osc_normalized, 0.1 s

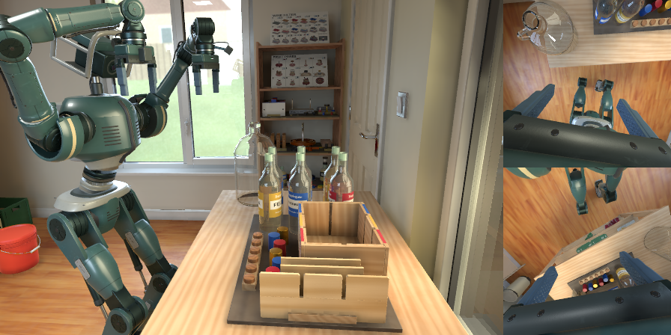R 328 -129 475, 0 0 -100, 0 100 0, 110. L 388 152 459, 0 0 -100, 0 -100 0, 110. Base. Camera 1014 -922 509, -38 88 -26, 92 39 -3

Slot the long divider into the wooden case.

[0.000, 0.000, 0.000, 0.000, 0.000, 0.000, -1.00, 0.000, 0.000, 0.000, 0.000, 0.000, 0.000, -1.00, 0.000, -0.003, 0.002]
